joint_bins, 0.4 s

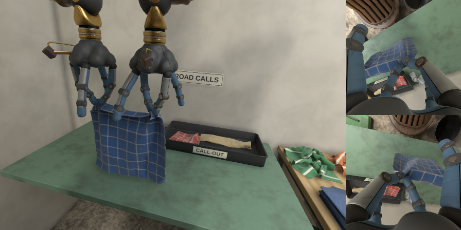R joints 26 104 -107 135 88 -68 51, 421 -21 313, 0 0 -100, 55 83 0, 0, tips 0 -9 180, 115 0 177, 1 10 181, -116 0 177. L joints 54 97 -103 144 83 -77 18, 421 176 314, 0 0 -100, -31 95 0, 0, tips 0 9 179, 116 0 177, 0 -11 179, -116 0 177. Torso joints 478. Base. Camera -42 -196 485, 90 22 -36, 26 -96 6

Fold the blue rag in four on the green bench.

126 117 114 112 115 132 117 0 128 128 128 128 128 128 128 128 128 128 128 128 122 120 110 110 114 135 119 0 128 128 128 128 128 128 128 128 128 128 128 128 128 128 128 128
